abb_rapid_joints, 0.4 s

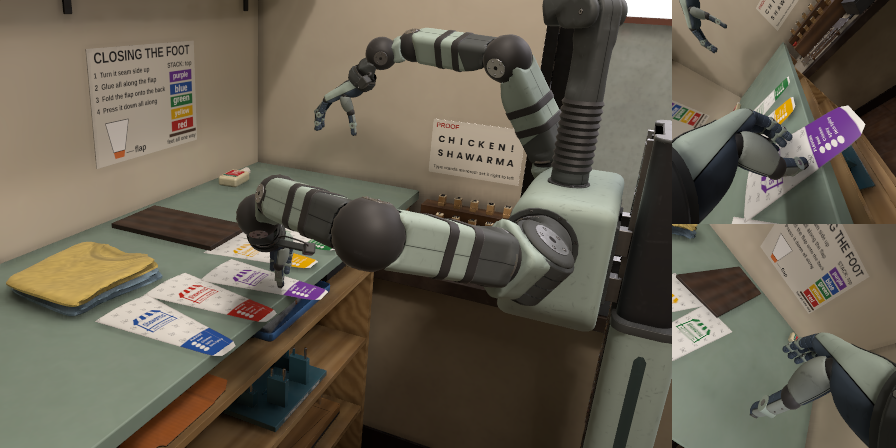R joints 156 -13 -24 78 -36 -38 23, 592 -193 1028, 0 0 -100, 100 0 0, 79, tips 13 -6 104, 18 86 105, 3 86 105, -10 86 102. L joints 123 56 58 99 35 -35 -102, 508 188 830, 6 -15 -99, -29 95 -16, 29, tips 16 -17 105, 17 -59 105, 3 -59 105, -10 -59 102. Torso joints 534. Base. Camera -26 1108 1331, 39 -85 -35, -90 -44 4
T_ROB_R: MoveAbsJ [156.3,-13.4,-24.3,78.3,-36.1,-38.1,23.1], vmax, fine, tool0;
T_ROB_R: g_MoveTo 79.3;
T_ROB_R: Set_thumb [12.6,-6.2,104.1];
T_ROB_R: Set_index [17.7,85.7,104.9];
T_ROB_R: Set_middle [3.3,85.7,105.2];
T_ROB_R: Set_ring [-10.4,85.9,102.2];
T_ROB_L: MoveAbsJ [122.8,55.7,57.6,98.9,35.1,-35.4,-102.0], vmax, fine, tool0;
T_ROB_L: g_MoveTo 29.2;
T_ROB_L: Set_thumb [16.0,-17.1,105.3];
T_ROB_L: Set_index [17.2,-59.0,105.5];
T_ROB_L: Set_middle [3.4,-58.9,105.3];
T_ROB_L: Set_ring [-10.3,-59.4,102.2];
Set_torso [534.1];
Set_base [0.0,0.0,0.0];

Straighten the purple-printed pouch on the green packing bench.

T_ROB_R: MoveAbsJ [156.2,-13.4,-24.3,78.3,-36.0,-38.0,23.1], vmax, fine, tool0;
T_ROB_R: g_MoveTo 79.7;
T_ROB_R: Set_thumb [12.6,-6.3,104.1];
T_ROB_R: Set_index [17.7,85.6,104.9];
T_ROB_R: Set_middle [3.3,85.5,105.2];
T_ROB_R: Set_ring [-10.4,85.7,102.3];
T_ROB_L: MoveAbsJ [117.9,72.8,59.0,108.1,22.3,-35.5,-103.3], vmax, fine, tool0;
T_ROB_L: g_MoveTo 26.5;
T_ROB_L: Set_thumb [12.7,-19.4,104.3];
T_ROB_L: Set_middle [3.5,-59.1,105.4];
T_ROB_L: Set_ring [-10.1,-59.6,102.1];
Set_base [0.0,0.1,0.0];
